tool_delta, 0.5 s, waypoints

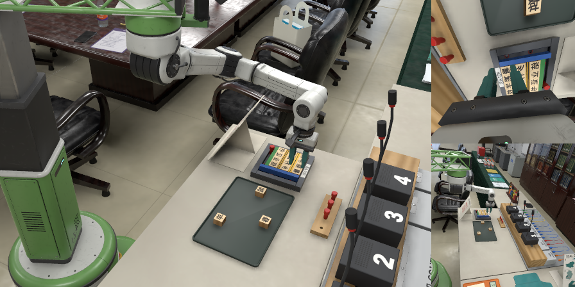R 303 939 1141, 0 100 0, -90 0 43, 32. Base. Camera 1042, 2 61 80, 100 -3 0

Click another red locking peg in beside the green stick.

R627354510500500499501 B500500500
